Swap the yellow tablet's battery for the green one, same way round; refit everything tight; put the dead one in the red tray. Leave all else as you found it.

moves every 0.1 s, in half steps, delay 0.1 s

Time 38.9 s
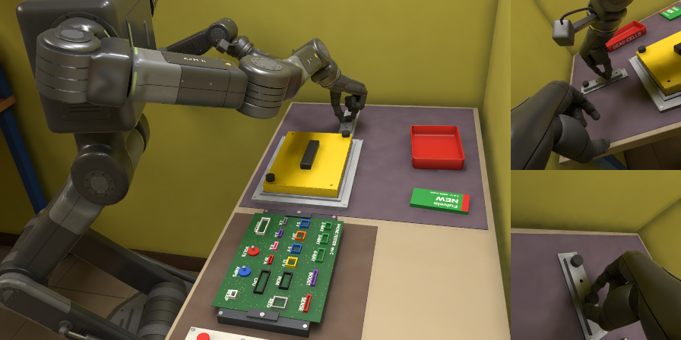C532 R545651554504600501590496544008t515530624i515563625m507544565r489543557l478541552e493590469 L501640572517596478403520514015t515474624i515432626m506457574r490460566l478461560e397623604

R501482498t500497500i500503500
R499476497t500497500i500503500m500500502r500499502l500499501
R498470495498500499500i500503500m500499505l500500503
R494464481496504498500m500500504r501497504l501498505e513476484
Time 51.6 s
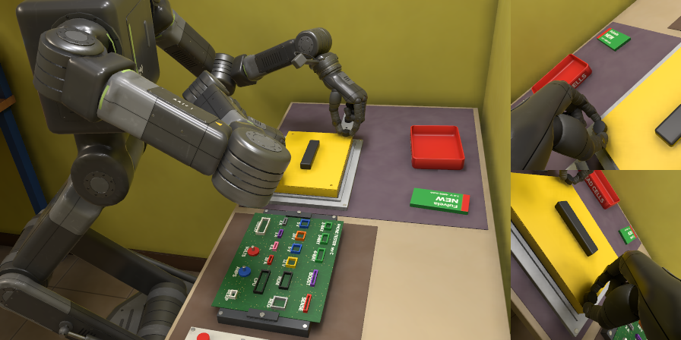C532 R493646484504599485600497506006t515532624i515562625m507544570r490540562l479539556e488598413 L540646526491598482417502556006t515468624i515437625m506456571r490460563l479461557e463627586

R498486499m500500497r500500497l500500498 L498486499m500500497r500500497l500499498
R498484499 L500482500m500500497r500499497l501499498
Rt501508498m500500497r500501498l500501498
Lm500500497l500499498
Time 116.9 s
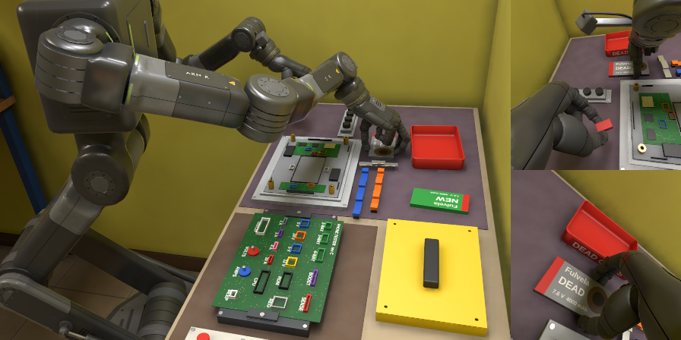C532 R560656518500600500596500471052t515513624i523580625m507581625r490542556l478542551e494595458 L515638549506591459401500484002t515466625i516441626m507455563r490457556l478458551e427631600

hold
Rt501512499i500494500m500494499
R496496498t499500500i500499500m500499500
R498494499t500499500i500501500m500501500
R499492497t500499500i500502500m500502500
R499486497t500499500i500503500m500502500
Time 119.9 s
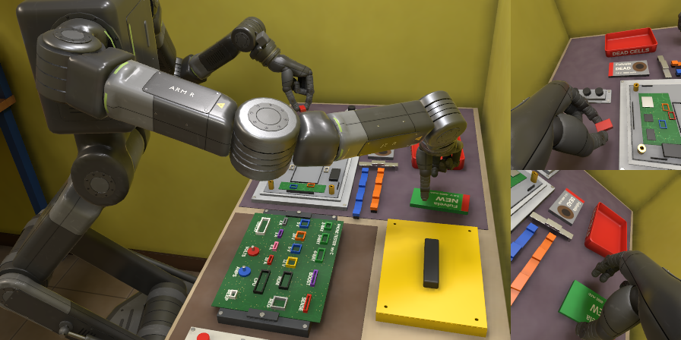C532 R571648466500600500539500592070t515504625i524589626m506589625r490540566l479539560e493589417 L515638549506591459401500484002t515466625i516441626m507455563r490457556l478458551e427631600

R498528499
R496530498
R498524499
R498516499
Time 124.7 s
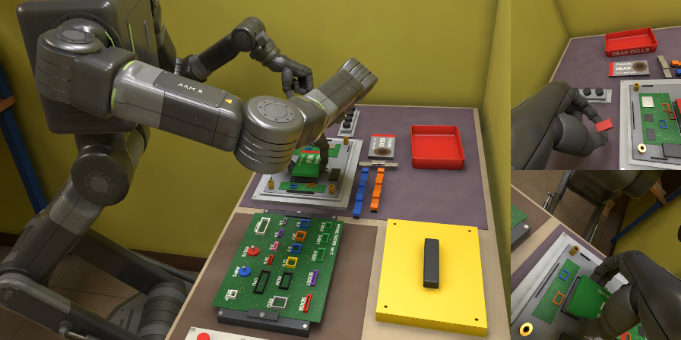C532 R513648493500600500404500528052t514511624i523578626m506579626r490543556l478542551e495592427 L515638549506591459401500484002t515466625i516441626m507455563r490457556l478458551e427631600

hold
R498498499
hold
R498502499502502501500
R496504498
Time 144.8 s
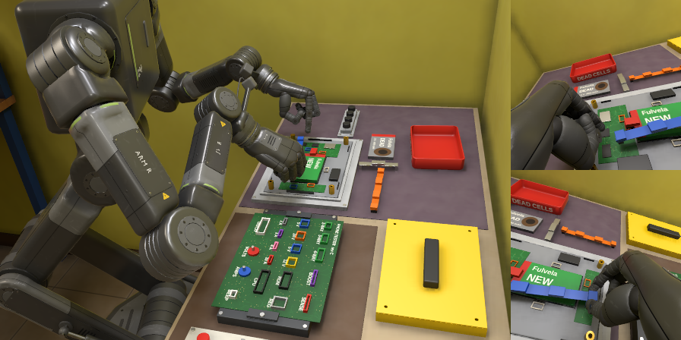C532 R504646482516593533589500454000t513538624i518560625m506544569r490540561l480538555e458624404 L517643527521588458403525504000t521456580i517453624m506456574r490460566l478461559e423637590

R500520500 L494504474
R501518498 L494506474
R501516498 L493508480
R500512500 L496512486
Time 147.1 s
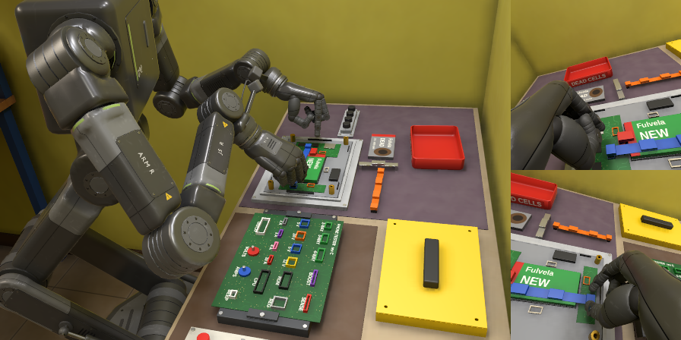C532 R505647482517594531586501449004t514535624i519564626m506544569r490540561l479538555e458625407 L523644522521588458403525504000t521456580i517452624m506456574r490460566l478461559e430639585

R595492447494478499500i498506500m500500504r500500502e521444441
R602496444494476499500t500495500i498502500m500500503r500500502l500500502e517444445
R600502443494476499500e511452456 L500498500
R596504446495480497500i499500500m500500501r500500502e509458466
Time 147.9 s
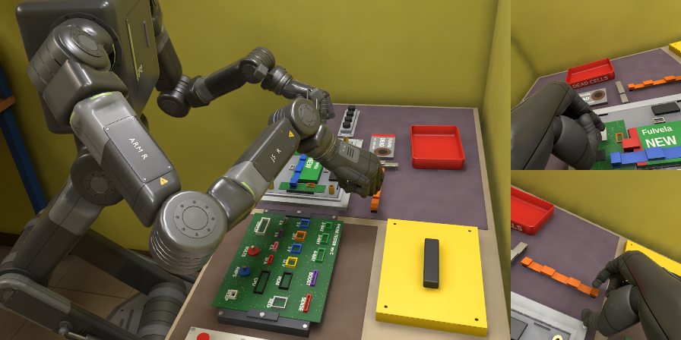C532 R539647463511596527596497471020t515522624i516572626m506543574r491540566l479539559e464610393 L525643522521588458403525504000t521456580i517452624m506456574r490460566l478461559e431639585

R517508489l500500501
hold
hold
hold
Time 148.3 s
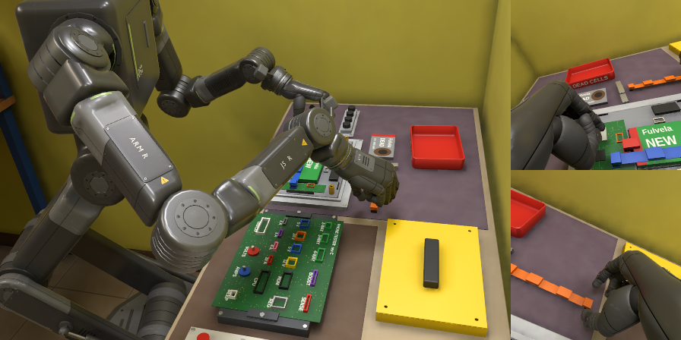C532 R544650460511596527596497471021t514522624i515572626m506543574r491540566l479539560e464609393 L525643522521588458403525504000t521456580i517452624m506456574r490460566l478461559e431639585

hold
hold
R498498504
hold
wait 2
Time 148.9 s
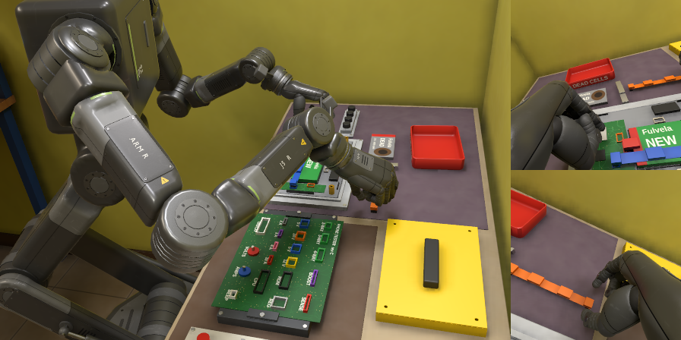C532 R544650461511596527596497470021t514522624i515572626m506543574r491540566l479539560e464610393 L525643522521588458403525504000t521456580i517452624m506456574r490460566l478461559e431639585

R497514501t501504501i500495500
R497528501
R497530501t500504500i499495500
R500518500t500505500i500495500
R500508500t500505500i500494500
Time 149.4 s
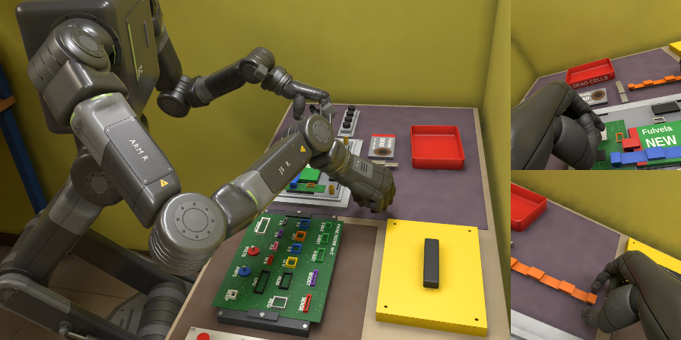C532 R543654461511596527596497471015t515525625i515568626m506543574r491540566l479539560e463611393 L525643522521588458403525504000t521456580i517452624m506456574r490460566l478461559e431639585

Rt500505500i500494500
Rt500505500i500494500
Rt500505500i501494500
Rt500505500i501494500
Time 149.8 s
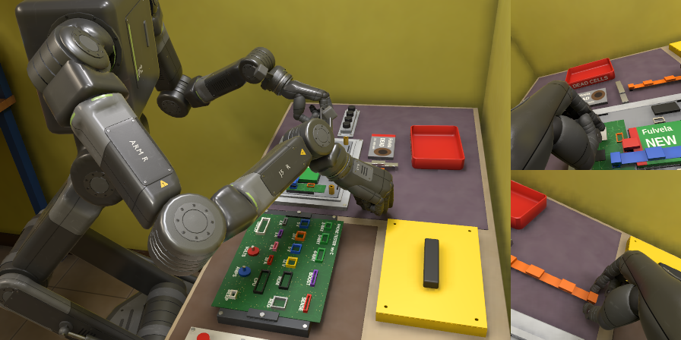C532 R543655461511596527596497470005t515531625i515561626m506543574r491540566l479539560e463612394 L525643522521588458403525504000t521456580i517452624m506456574r490460566l478461559e431639585

Rt500504499i501495499
Rt501512496i502487495m500500498r500501498l500501498
Rt502519492i503480491m500500497r500500497l501500497
Rt502522491i503479490m500500497l501501497
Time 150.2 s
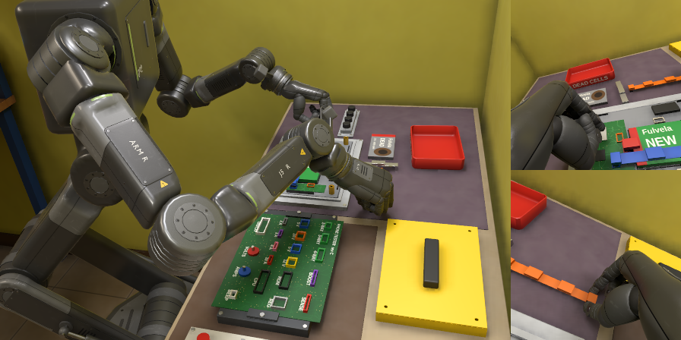C532 R543655461511596527596497470002t515533625i516558626m506543574r490540565l478539559e463612394 L525643522521588458403525504000t521456580i517452624m506456574r490460566l478461559e431639585

Rt502523491i504479491m500500497r500500497l501501497
Rm500500497r500500497
Rt505520493l501498498
Rt508520493
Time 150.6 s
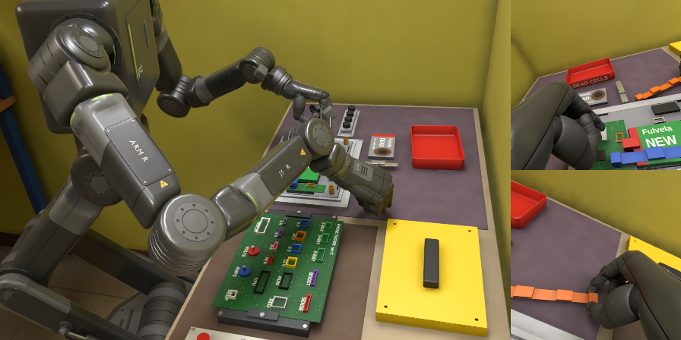C532 R543655461511596527595497470000t511535623i518557626m506544569r491540561l479540555e463612394 L525643522521588458403525504000t521456580i517452624m506456574r490460566l478461559e431639585

Rt509521493
hold
Rt506522492
Rt504522492
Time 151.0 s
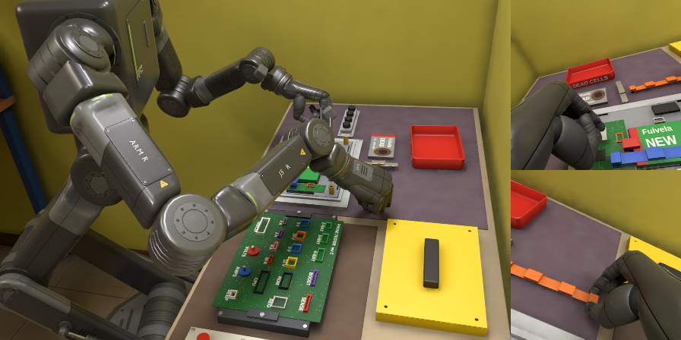C532 R543655461511596527596497471001t514534624i516557625m506543568r491540560l480538554e463612394 L525643522521588458403525504000t521456580i517452624m506456574r490460566l478461559e431639585

hold
hold
hold
hold
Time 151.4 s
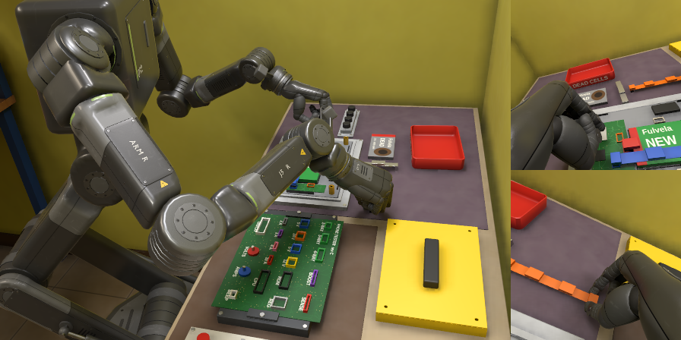C532 R543655461511596527596497470001t514534624i516557625m506543568r491540560l480538554e463612394 L525643522521588458403525504000t521456580i517452624m506456574r490460566l478461559e431639585

R500494500
R499486502502500501500
R497466501507500499500
R493450505511500497500
R476450519512500495500e494488485
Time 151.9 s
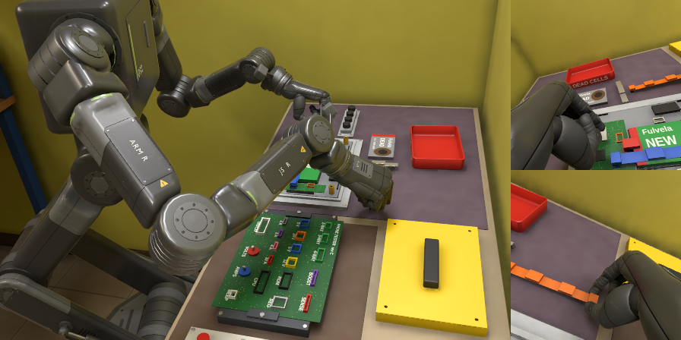C532 R543652461511595529596498470001t514534624i516557625m506543568r491540560l480538554e463611393 L525643522521588458403525504000t521456580i517452624m506456574r490460566l478461559e431639585

R457460536509498496500
R441478554505498498500
R430490564
R427500567
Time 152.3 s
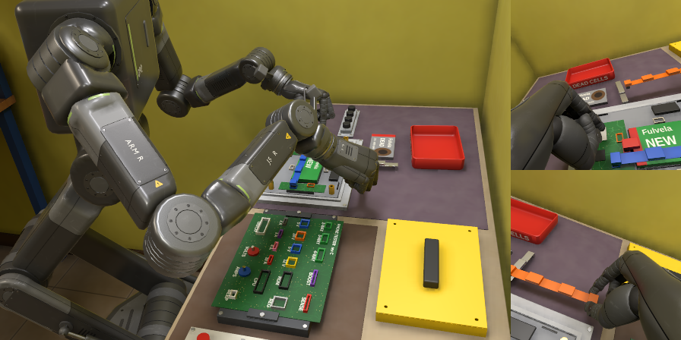C532 R536644467514593535596497471001t514534624i516557625m506543568r491540560l480538554e462611392 L525643522521588458403525504000t521456580i517452624m506456574r490460566l478461559e431638585

R431502558500498500500
R435506544e495524518
R443508528e491518509
R456508517
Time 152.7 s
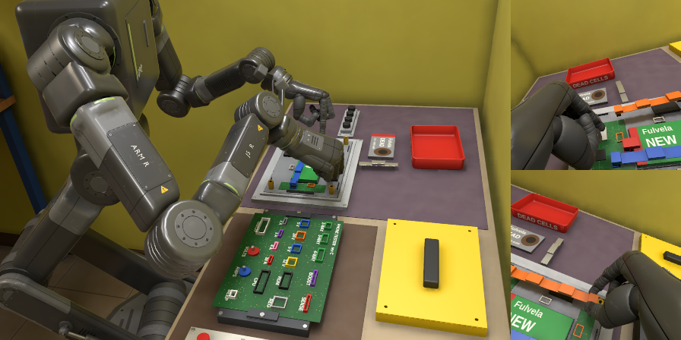C532 R522645479513592536596497472001t514534624i516557625m506543568r491540560l480538554e461617397 L525643523521588458403525504000t521456580i517452624m506456574r490460566l478461559e431639585

R472504510
R486502504
R495500502 L500500500
hold
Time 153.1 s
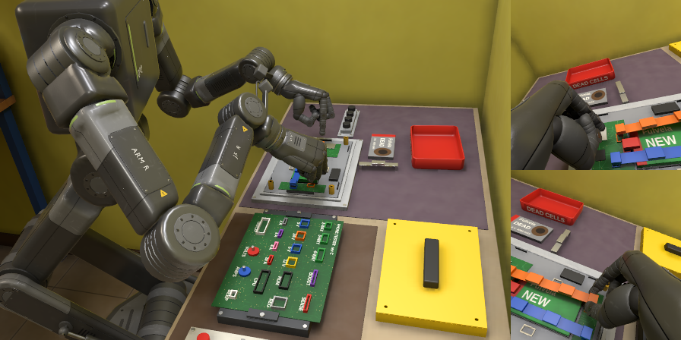C532 R515646482513592536596497472001t514534624i516557625m506543568r491540560l480538554e459619398 L525643522521588458403525504000t521456580i517452624m506456574r490460566l478461559e431639585

hold
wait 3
R503500499
hold
hold
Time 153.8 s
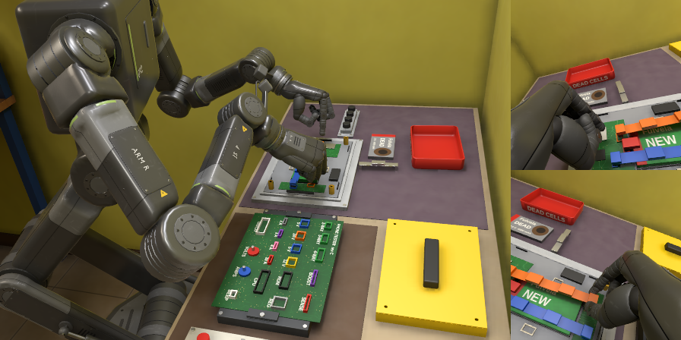C532 R515646482513592536596498472001t514534624i516557625m506543568r491540560l480538554e459619398 L525643522521588458403525504000t521456580i517452624m506456574r490460566l478461559e431639585

hold
R497506501502504501500 L498500495
R496512503501506503500 L497502489
R495516504501506503500 L494502481
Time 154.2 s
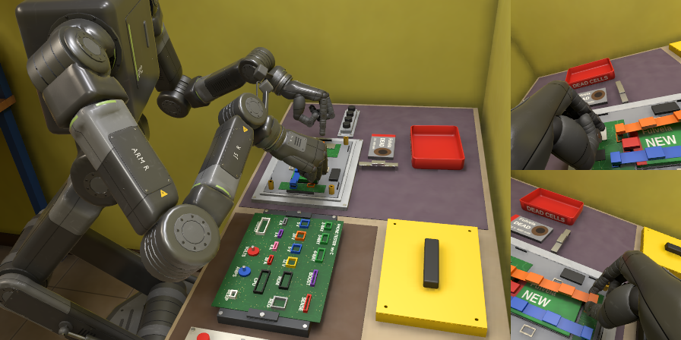C532 R515646482513592536596498471001t514534624i516557625m506543568r491540560l480538554e459619398 L525643522521588458403525504000t521456580i517452624m506456574r490460566l478461559e431639584

R498514504501504503500 L494502478
R499514502 L494502478
R500512500 L493506480
L495510484
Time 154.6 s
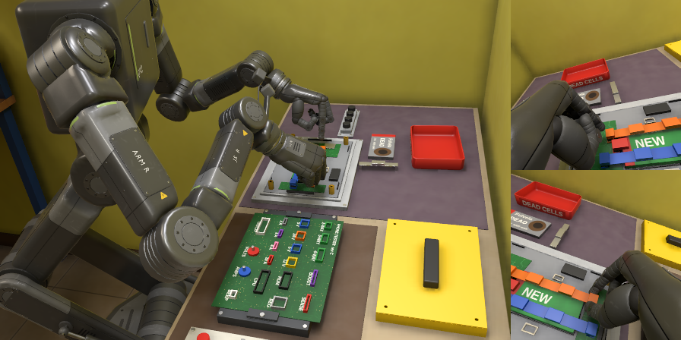C532 R515650482512592536595500468001t514534624i516557625m506543568r491540560l480538554e458621400 L523644518521588458403525504000t521456580i517452624m506456574r490460566l478461559e431640581

R500502500 L497514489
R500502500 L498516495
R500504500 L499518497
R500506500 L500518500
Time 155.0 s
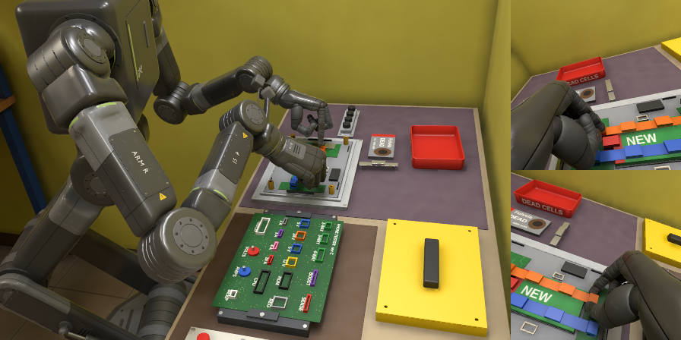C532 R514651482512592536595500468001t514534624i516557625m506543568r491540560l480538554e457621400 L523647516521588458403525504000t521456580i517452624m506456574r490460566l478461559e429641579

R500508500 L500516500
R500510500 L500518500502498501500
L500520500
L500522500i500499500
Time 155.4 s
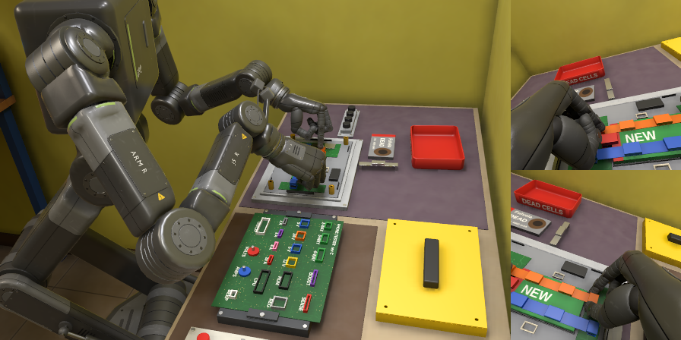C532 R514651482513592536595499468001t514534624i516557625m506543568r491540560l480538554e457621400 L523648516523588458404526503000t521456580i517453624m506456574r490460566l478461559e428641579

hold
hold
R502506501t502511497i502489496 L500510500i499497501
R502504501t501500500i500499500 L498498504i499496502
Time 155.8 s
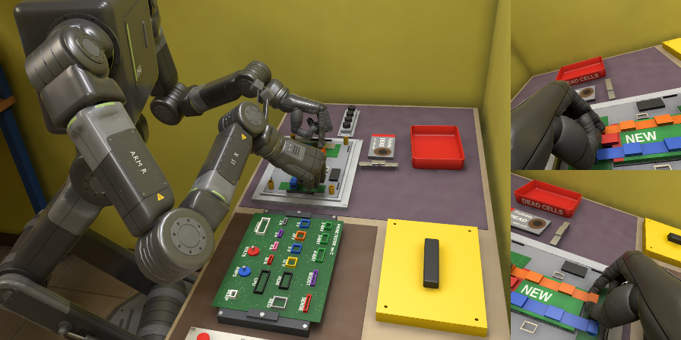C532 R514651482513592537595499468001t514534624i516557625m506543568r491540560l480538554e457622400 L523648516523588458404527503000t521456580i518453624m506456574r490460566l478461559e428641578

R502500501t500499500i500501500 L493482512
R502494501t500499500i499502500 L486468526i500499500
R502478501t500499500i500502500 L475468541i500502499
R504462502498496499500t500498500i499503500e518484496 L469480549
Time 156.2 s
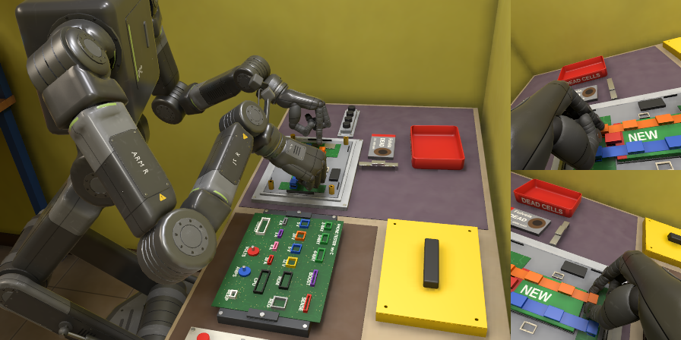C532 R515651482512592536595500468004t514532625i516559626m506543568r491540560l480538554e457622400 L521645518522589459403525503000t521456580i517451625m506456574r490460566l478461559e428641580

R512462507496480495500t500492500i499509500m500500502r500500502l500500501e526472489 L477492533
R524474511492464493500t501490500i499512500l500500503 L491498513i500498501
R533490514489452494500t501493500m500500502 Li500498501
R539494517488444493500m500500502r499500502 L503498499
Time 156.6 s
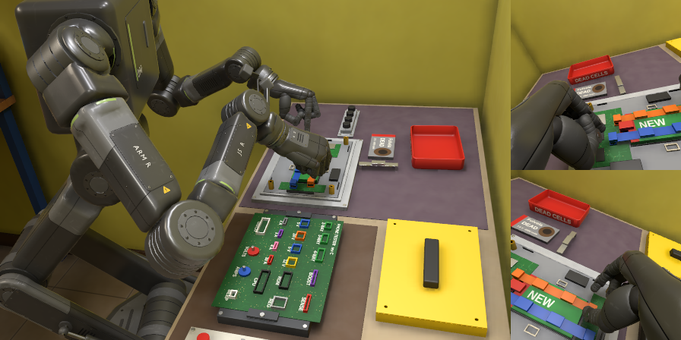C532 R517645484510593535598497480016t514525625i515567626m506543570r491540562l479538556e462617398 L517643525522588459403525503000t521456580i518454624m506456574r490460566l478461559e424638587

R539498517486440492500m500500502r499500502l500500501 L502498501
R539498517487440491500m500500502l500500501
R538498519487440491500m500500502r500500502l500500501
R538498519487440491500m500500502e541450500
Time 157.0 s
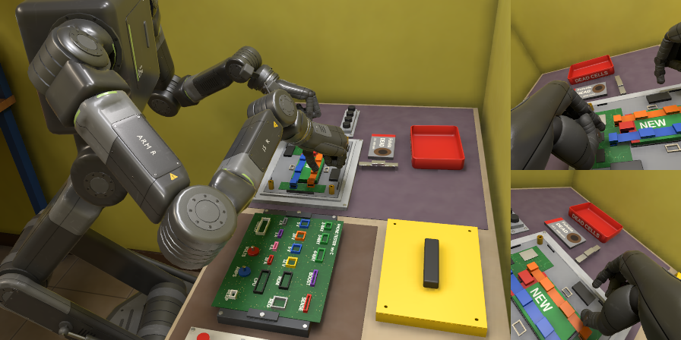C532 R524644487502596528597492521021t515522625i515572626m506543572r490540564l479538558e468609395 L517643525521589459403525503000t521456580i518452625m506456574r490460566l478461559e424638587

R538498519487440491500l500501501
R538496519487440491500r500501501
R537498520488440493500l500501501
R537498520487440491500
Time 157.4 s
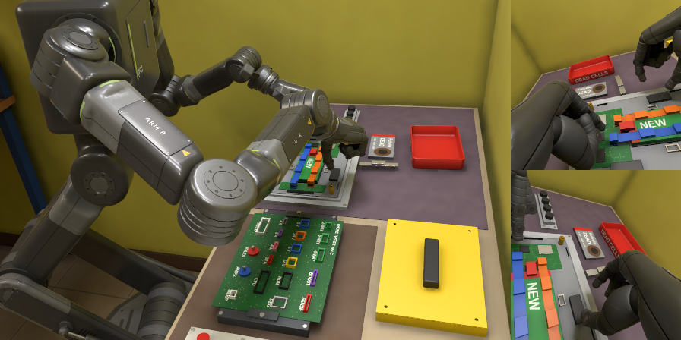C532 R532644490498598519579490560021t515521625i515572626m506543574r490540566l479539559e477599397 L517643525521589459403525503000t521456580i518452625m506456574r490460566l478461559e424638587

R535498519487440491500
R535498519487442491500
R537498520488444493500
R537504520488450493500
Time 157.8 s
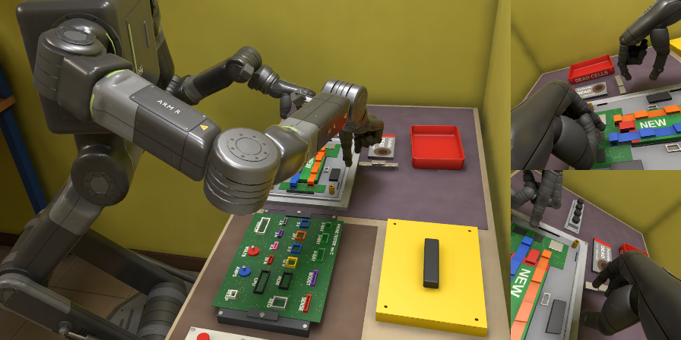C532 R540644494498600509547493588021t515521625i515572626m506543574r490540566l479539559e486592405 L517643525521589459403525503000t521456580i518452625m506456574r490460566l478461559e424638587

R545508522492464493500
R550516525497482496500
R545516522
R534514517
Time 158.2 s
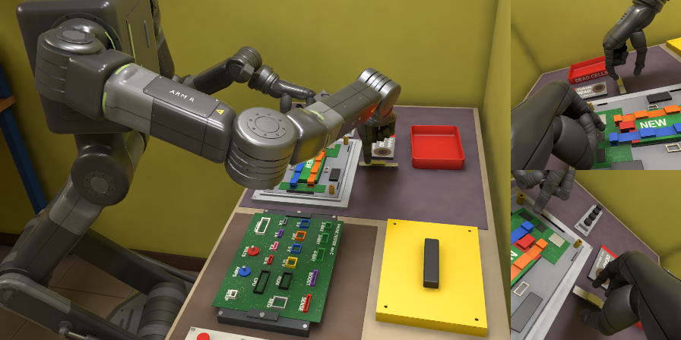C532 R549646498500600503523497597021t515521625i515572626m506543574r490540566l479539559e492592418 L517643525521589459403525503000t521456580i518452625m506456574r490460566l478461559e424638587

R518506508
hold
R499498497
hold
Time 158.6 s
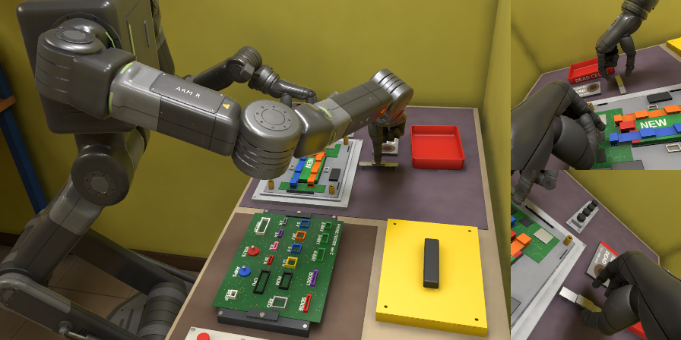C532 R554648501500600503523497597021t515521625i515572626m506543574r490540566l479539559e494593424 L517643525521589459403525503000t521456580i518452625m506456574r490460566l478461559e424638587

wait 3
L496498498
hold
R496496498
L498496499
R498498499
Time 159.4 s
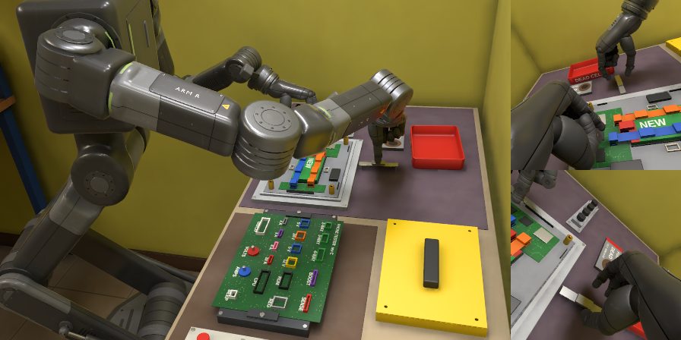C532 R554648501500600503523497597021t515521625i515572626m506543574r490540566l479539559e494593424 L517643525521589459403525503000t521456580i518452625m506456574r490460566l478461559e424638587

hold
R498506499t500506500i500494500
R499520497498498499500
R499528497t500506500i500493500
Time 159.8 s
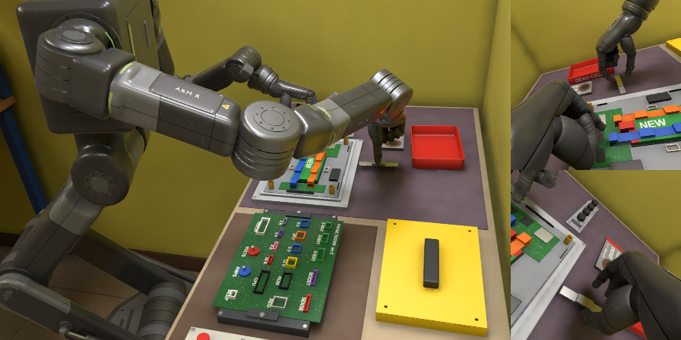C532 R554649501500600503523497597019t515523625i515571626m506543574r490540566l479539559e494593424 L517643525521589459403525503000t521456580i518452625m506456574r490460566l478461559e424638587

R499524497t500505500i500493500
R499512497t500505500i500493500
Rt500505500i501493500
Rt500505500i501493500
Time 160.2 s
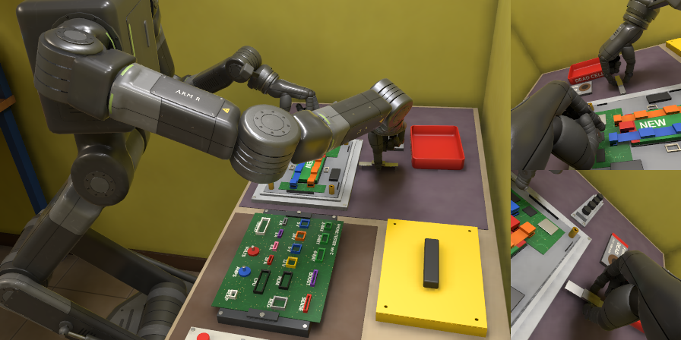C532 R554654500501600502522498597007t515530625i515562626m506543574r490540566l479539559e493595425 L517643525521589459403525503000t521456580i518452625m506456574r490460566l478461559e424638587

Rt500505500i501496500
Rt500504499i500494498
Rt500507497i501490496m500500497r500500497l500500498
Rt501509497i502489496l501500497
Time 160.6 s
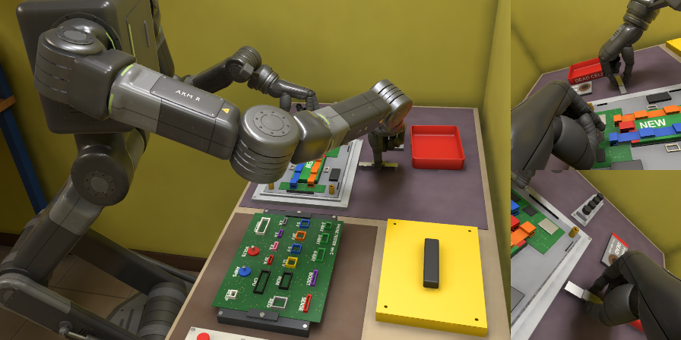C532 R554654500501600502522498597003t515533625i516559627m506543574r490540566l479539559e493595425 L517643525521589459403525503000t521456580i518452625m506456574r490460566l478461559e424638587

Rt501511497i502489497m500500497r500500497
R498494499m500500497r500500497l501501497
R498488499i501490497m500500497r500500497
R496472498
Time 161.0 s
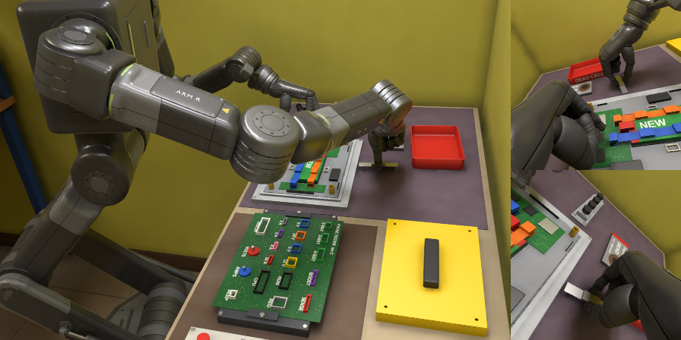C532 R554654500501600502522498597002t515533625i516557626m506543570r490540562l479540556e493595425 L517643525521589459403525503000t521456580i518452625m506456574r490460566l478461559e424638587

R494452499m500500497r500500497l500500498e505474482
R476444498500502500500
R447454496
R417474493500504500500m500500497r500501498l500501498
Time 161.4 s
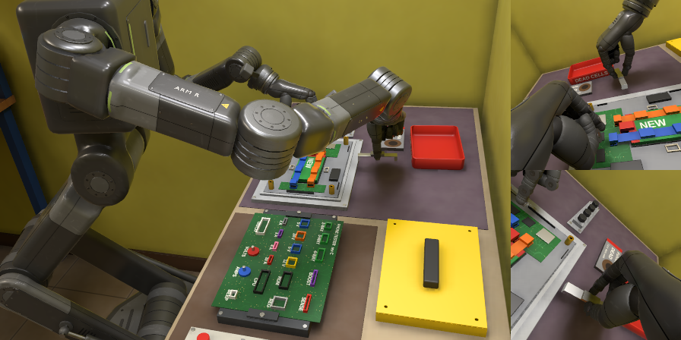C532 R552646500501600502523498597002t515533625i516557626m506544567r490540559l479540553e494591421 L517643525521589459403525503000t521456580i518452625m506456574r490460566l478461559e424638587

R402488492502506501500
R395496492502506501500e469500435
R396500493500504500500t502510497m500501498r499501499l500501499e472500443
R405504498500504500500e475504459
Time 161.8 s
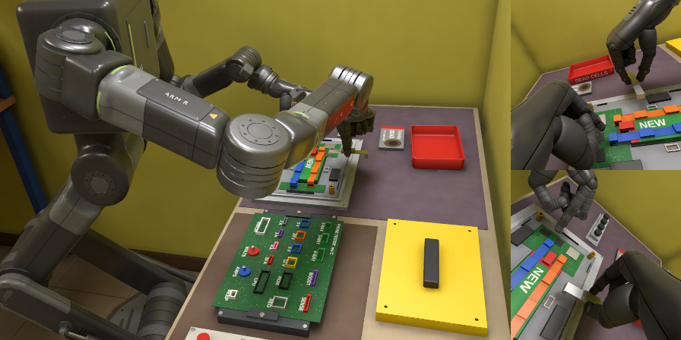C532 R534643498501600503527497596002t515533625i516557626m507544564r490541557l479541552e488591408 L517643525521589459403525503000t521456580i518452625m506456574r490460566l478461559e424638587

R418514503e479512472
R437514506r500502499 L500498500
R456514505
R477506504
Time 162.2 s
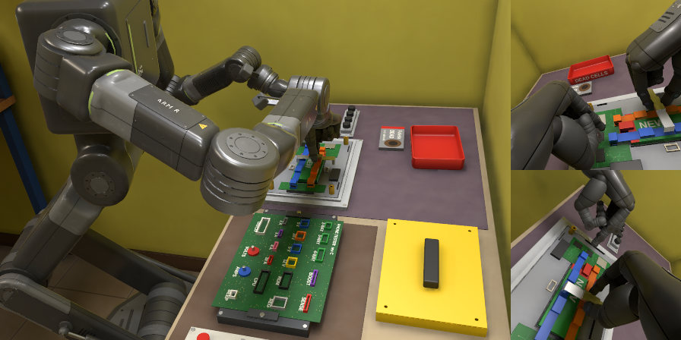C532 R517645499501600503528497596003t515533625i516557626m507545563r490542556l478542551e484592401 L517643525521589459403525503000t521456580i518452625m506456574r490460566l478461559e424638587

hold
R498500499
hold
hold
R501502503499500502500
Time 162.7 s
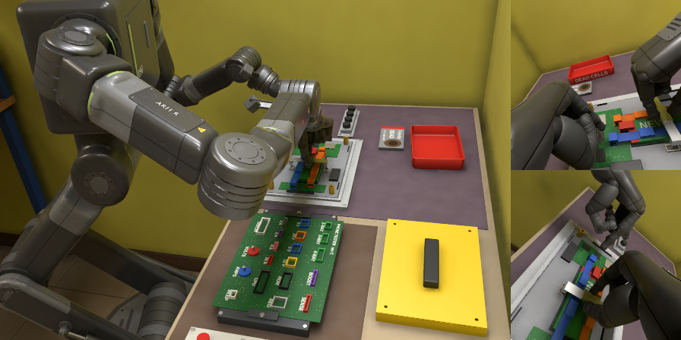C532 R514646499501600503528497596003t515533625i516557626m507545563r490543556l478542551e483593401 L517643525521589459403525503000t521456580i518452625m506456574r490460566l478461559e424638587

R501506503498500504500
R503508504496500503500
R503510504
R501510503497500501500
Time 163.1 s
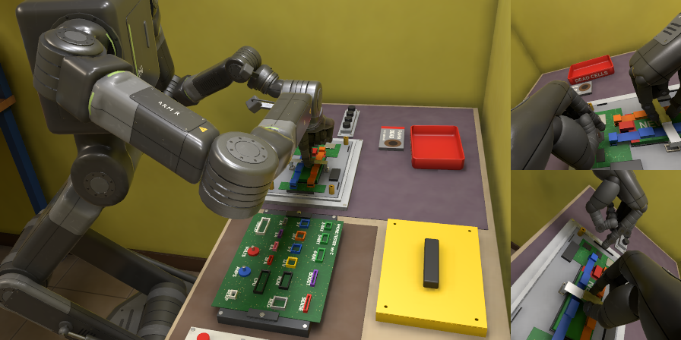C532 R515647499499600501528499596003t515533625i516557626m507545563r490543556l478542551e484594402 L517643525521589459403525503000t521456580i518452625m506456574r490460566l478461559e424638587

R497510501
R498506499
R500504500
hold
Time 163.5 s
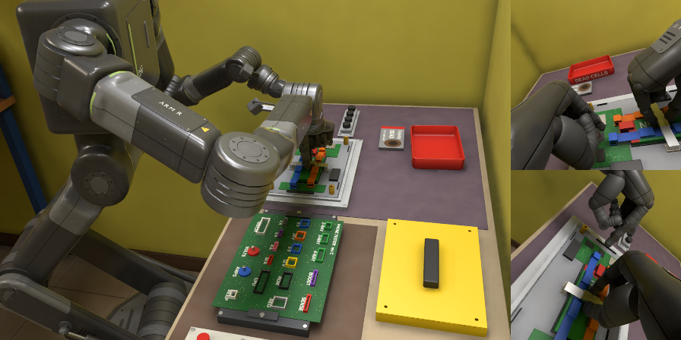C532 R515649500499600500528500596003t515533625i516557626m507545563r490543556l478542551e484594403 L517643525521589459403525503000t521456580i518452625m506456574r490460566l478461559e424638587

hold
hold
Rt500505499i501495499
R499498497t500501500i500501500
Rt500499500 L498500495
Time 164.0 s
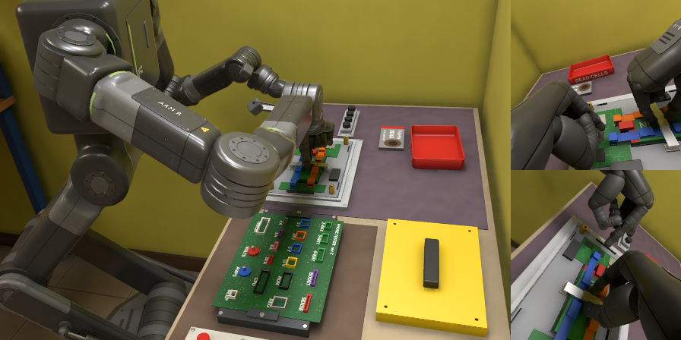C532 R515649500499600500528500596003t515532625i516557626m507545563r490543556l478542551e484594403 L517643525521589459403525503000t521456580i518452625m506456574r490460566l478461559e424638587

R500494500t500499500i499502500 L497500485
R500486500t500498500i499502500 L494502458
R501476498500502500500t501497500i500503500 L489504428
R505466482500510500500t500494499i499508499m500499504r500498503l500499503 L486506405500502500500
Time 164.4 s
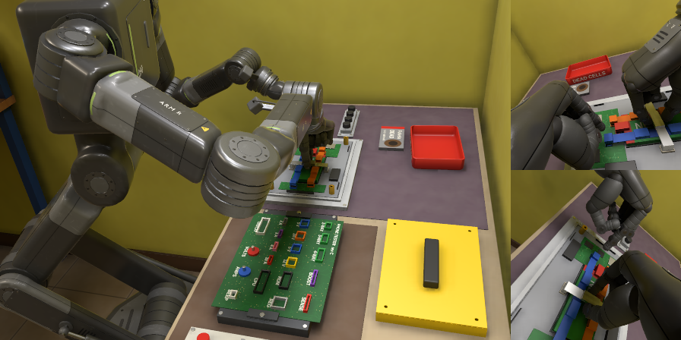C532 R515648500499600500528500596007t515530625i515559626m507545563r490543556l478542551e484594403 L516643521521589459403525503000t521456580i518452625m506456574r490460566l478461559e424640584

R513460464500520500500t500497499i500506499r500499503 L486508401
R524466436500536500500t499500500m500499508r500498506l501498506 L488510423e509508455
R533476415500548500500i500501500r500499504l500499503 L491514454e513500493
R539482405500556500500t500501500m500501504l500500503 L496518482e508498511
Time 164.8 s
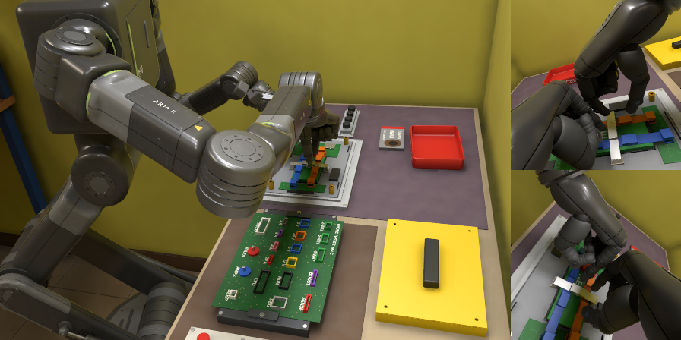C532 R517642493499600500541500591013t515527624i515566625m507543568r490542560l478540554e482591398 L514645503521589459403525504000t521456580i518452625m506456574r490460566l478461559e425644569

R540484403498558499500m500500502r500500502l500500502 L498520495
R540486406498556499500m500500502r500500502 L500518500
R541488404498554499500r500500502 L499522502
R548492405500552500500m499500502r500500502l501500501 L499530502
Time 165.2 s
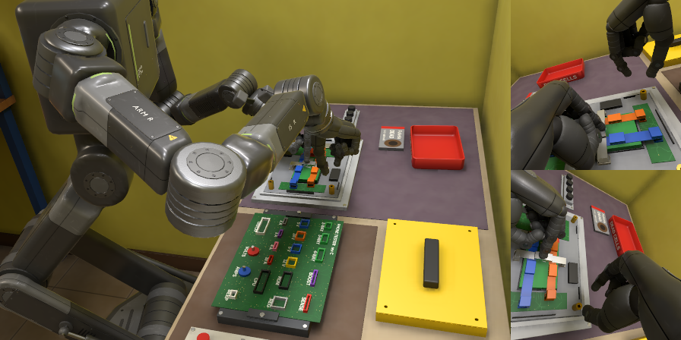C532 R526638473499600500574500568012t515528624i515566626m507543572r490541563l478540558e473588386 L513648500522588458403526504000t521456580i518453624m506456574r490460566l478461559e426643571

R552498405500550500500e473486474 L497536501i499499500
R557502406498548499500m500500501r500499501 L497538501502500505500
R558504407498546499500r500499501l500499501 L499542502i499498501
R558506407500546500500 Li499499500
